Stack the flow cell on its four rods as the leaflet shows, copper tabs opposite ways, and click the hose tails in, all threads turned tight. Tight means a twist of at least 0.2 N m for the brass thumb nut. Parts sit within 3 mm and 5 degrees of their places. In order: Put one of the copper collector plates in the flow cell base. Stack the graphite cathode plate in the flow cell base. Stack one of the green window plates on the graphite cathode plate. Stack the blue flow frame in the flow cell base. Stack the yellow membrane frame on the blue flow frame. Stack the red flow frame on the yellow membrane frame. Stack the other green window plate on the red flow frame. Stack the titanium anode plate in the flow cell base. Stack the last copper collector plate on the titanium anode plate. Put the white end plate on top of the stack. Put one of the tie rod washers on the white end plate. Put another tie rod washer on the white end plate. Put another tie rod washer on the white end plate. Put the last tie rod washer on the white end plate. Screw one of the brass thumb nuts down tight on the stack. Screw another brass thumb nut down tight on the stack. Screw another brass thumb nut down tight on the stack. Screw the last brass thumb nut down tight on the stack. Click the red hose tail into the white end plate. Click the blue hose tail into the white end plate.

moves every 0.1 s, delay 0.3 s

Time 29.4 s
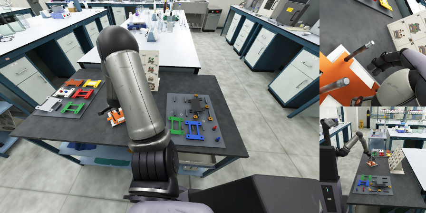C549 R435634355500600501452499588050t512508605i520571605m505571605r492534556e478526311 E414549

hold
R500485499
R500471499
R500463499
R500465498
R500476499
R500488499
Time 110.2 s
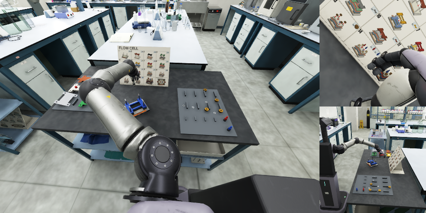C549 R457620408500600500506500600052t512507605i520572605m505572605r492534555e449560312 E414549

B509496500
B519492500
B529488500
B538484501
B546481501
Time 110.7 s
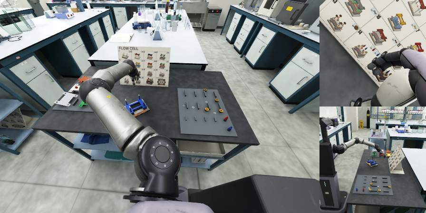C549 R457620408500600501506499600052t512507605i520572605m505572605r492534555e448560313 E414549

B552478500
B556476500
B560475501
B562474501
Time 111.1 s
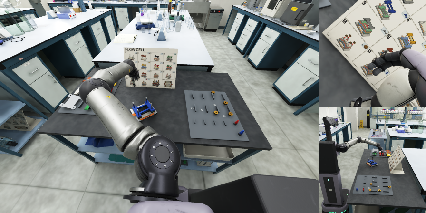C549 R457620408500600500506500600052t512507605i520572605m505572605r492534555e449560312 E414549

B562474501
B560475501
B556476500
B551478500
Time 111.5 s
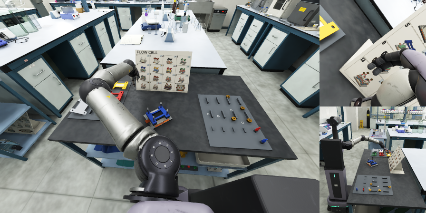C549 R457620408500600500506500600052t512507605i520572605m505572605r492534555e449560312 E414549

B545481501
B538484501
B529488500
B520492500
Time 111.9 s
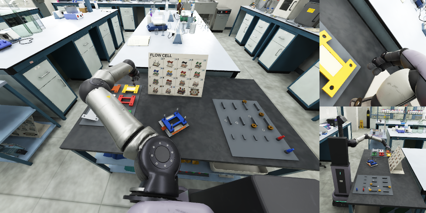C549 R457620408500600500506500600052t512507605i520572605m505572605r492534555e450560312 E414549

R503498498 B509496500
hold
hold
hold
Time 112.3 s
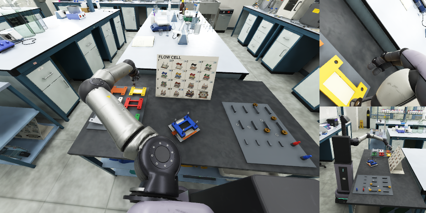C549 R458620408500600500506500600052t512507605i520572605m505572605r492534555e450560311 E414549

hold
hold
hold
hold
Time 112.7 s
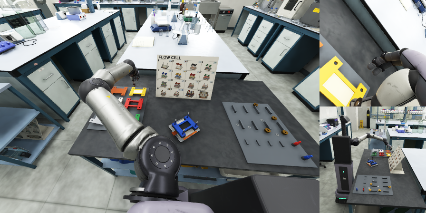C549 R457620408500600501506499600052t512507605i520572605m505572605r492534555e449560312 E414549

R502512501
R502526503500501500500
R503537504
R503539504
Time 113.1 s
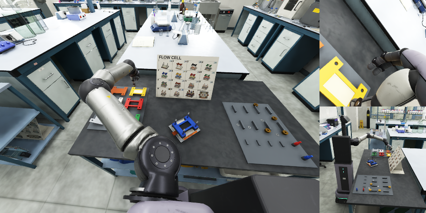C549 R457620408500600500506500600052t512507605i520572605m505572605r492534555e449560312 E414549

R503534503
R502528501
R501523500
R500520499e502516504
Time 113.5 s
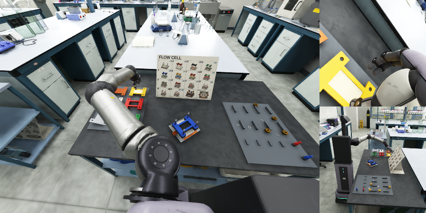C549 R458631409500600500507500600052t512507605i520572605m505572605r492534555e451565315 E414549

R500514499
hold
hold
hold
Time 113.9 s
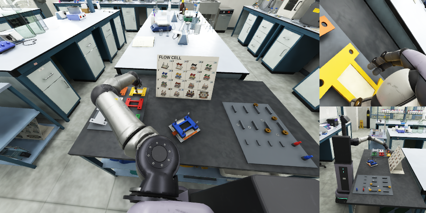C549 R458640410500600500507500600052t512507605i520572605m505572605r492534555e452570317 E414549

hold
hold
hold
R500500499500501500500
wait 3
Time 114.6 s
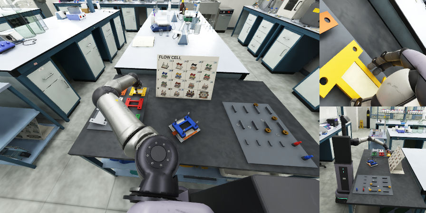C549 R458641410500600500507500600052t512507605i520572605m505572605r492534555e452572317 E414549

hold
Rt500504500i500495500m500495500
hold
Rt500504500i500495500m500495500
Rt500502500i500499500m500499500
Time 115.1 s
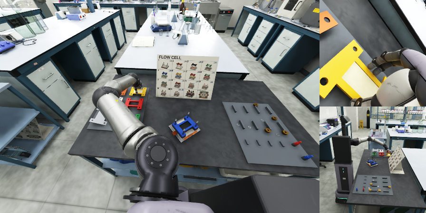C549 R458642410500600500508500600052t512507605i520572605m505572605r492534555e452572317 E414549

Rt501509499i499496500m500496499r500500499
Rt501511499i499496500m500495499r500500497
Rt501511499i499495500m500494499
Rt501511499i500495499m500494499
Rt501512498i500495499m500493499r500500498
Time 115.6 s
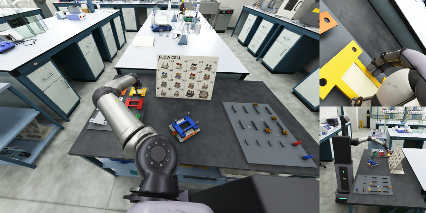C549 R458641410500600500508500600046t513510605i520568605m505568605r492534555e452572317 E414549

Rt501513498i500494499r500500498
Rm500492499r500500498
hold
Rr500500498
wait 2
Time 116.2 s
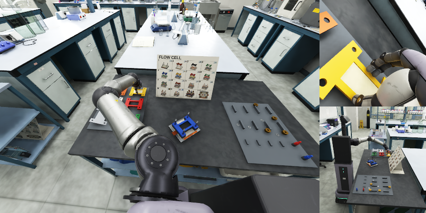C549 R458641410500600500508500600041t513513604i520566605m506568605r492534550e452572317 E414549

R501490499r500501498
R502480497
R507471492500498500500
R514469484500496500500
R525467473500494500500e500453489
R535468464500491500500r500501499e504446486
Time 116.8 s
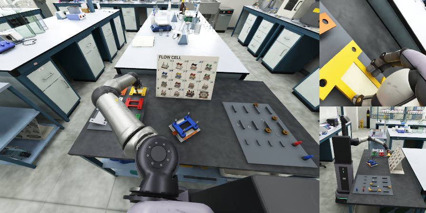C549 R459639410500600500508500600041t513513604i520565605m506567606r492535548e452570316 E414549

R542467458500490500500
R546469455499489500500
R549476453499488500500
R552483453499488500500e516468492
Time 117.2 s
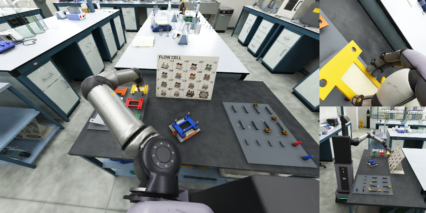C549 R465629403500600501502499600041t512513604i520565605m506567606r492535547e451556313 E414549

R555489455500487500500e516478498
R557492457500486499500
R559494460500485499500
R561494464500485500500
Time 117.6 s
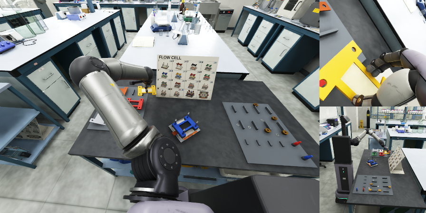C549 R481620388499600500489500599041t512513604i520565605m506567606r492536546e456540308 E414549

R564495468499485500500
R566496472499484500500
R566498476499484500500
R564499480500484500500
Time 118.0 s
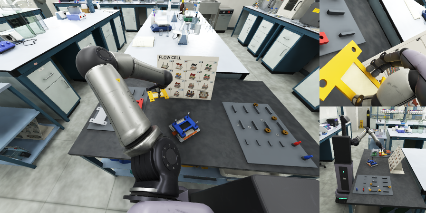C549 R501618375500600501472499596041t512513604i520565605m506567606r492536546e463536311 E414549

R555501485500487500500
R543502489500490500500e531520521
R526501493
R512500496
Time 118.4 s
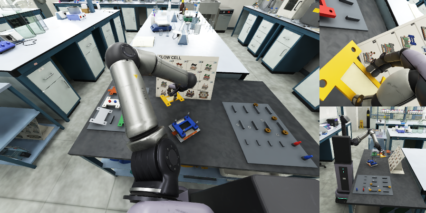C549 R523617367499600500455500589041t512513604i520565605m506567606r492536546e477538321 E414549

R503499498500499499500
hold
R499499499
hold
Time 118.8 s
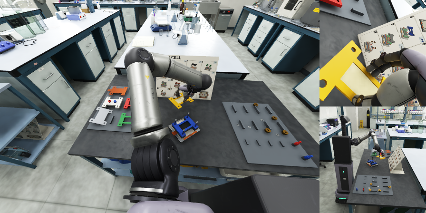C549 R534618364499600500448500585041t512513604i520565605m506567606r492536546e485543326 E414549

B499504500
B497515500
B495531499
B493545499
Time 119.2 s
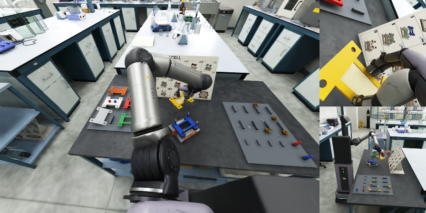C549 R534618364500600500447500585041t512513604i520565605m506567606r492536546e485543326 E414549

B492552499
B491553499
B492548499
B494537499
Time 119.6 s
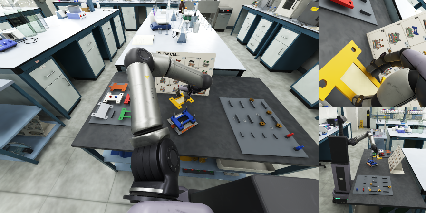C549 R534618364500600500447500585041t512513604i520565605m506567606r492536546e485543328 E414549

B497521500
hold
hold
hold
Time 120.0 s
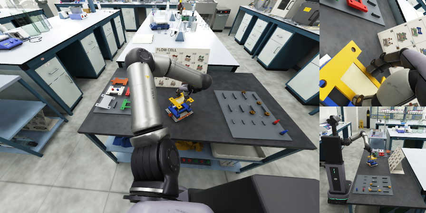C549 R534617365500600500447500585041t512513604i520565605m506567606r492536546e485543329 E414549

hold
hold
hold
hold
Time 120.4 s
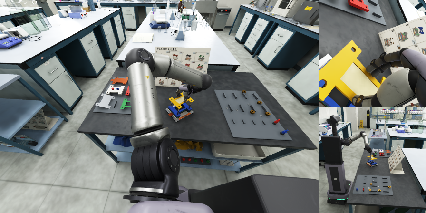C550 R534618364500600500447500585041t512513604i520565605m506567606r492536546e485543325 E414549

R500505501501502500500
R501510502502503499500
R501513501
R501513501
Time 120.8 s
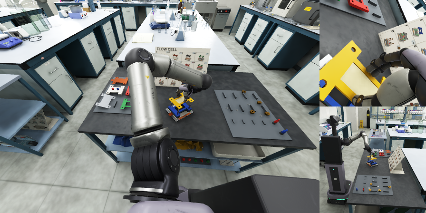C549 R534618364500600500447500585041t512513604i520565605m506567606r492536546e485543326 E414549

hold
hold
R499500499
hold
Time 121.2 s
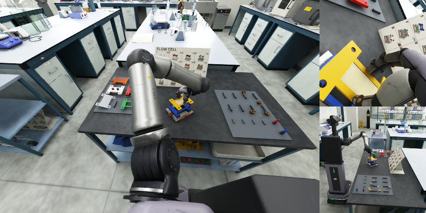C549 R535622365501600502449499586041t512513604i520565605m506567606r492536546e486544327 E414549

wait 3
R499500499500501500500
hold
R499501499
hold
R500501499
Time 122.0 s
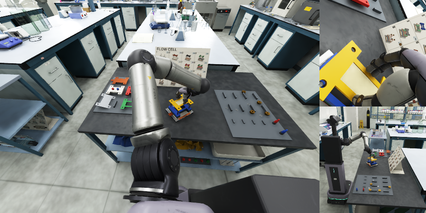C549 R535623365501600502450499586041t512513604i520565605m506567606r492536546e486544327 E414549

R500502499
hold
R499502500
hold
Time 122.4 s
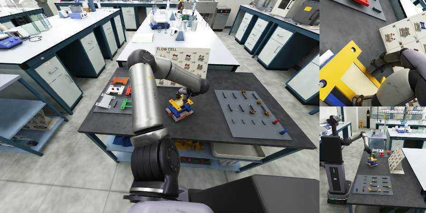C549 R534623365501600502450499587041t512513604i520565605m506567606r492536546e487544327 E414549

hold
hold
R499496499
R499493499
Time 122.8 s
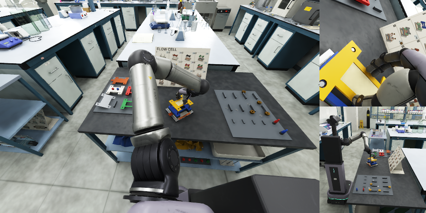C549 R534624365501600502450499587041t512513604i520565605m506567606r492536546e487545327 E414549

R499492499
hold
hold
R500499499
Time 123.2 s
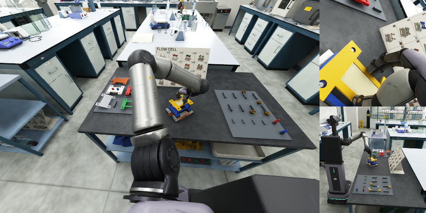C549 R534623365501600502450499587041t512513604i520565605m506567606r492536546e487544327 E414549

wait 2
R499500499
R499500498
R499501498
R500501498
R500502499
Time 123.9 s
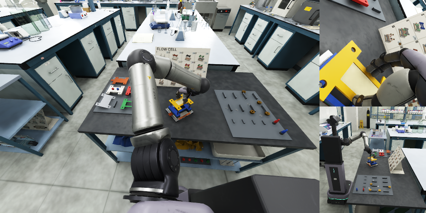C549 R535623365501600502450499587041t512513604i520565605m506567606r492536546e486544327 E414549

R500502499
R499502499
R499501499
hold
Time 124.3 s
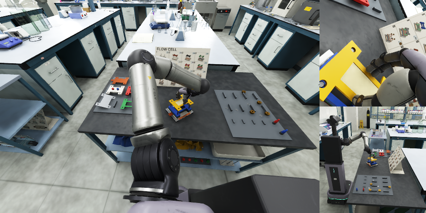C549 R535623365501600502450499587041t512513604i520565605m506567606r492536546e487544327 E414549

hold
hold
R499506499
R499512499
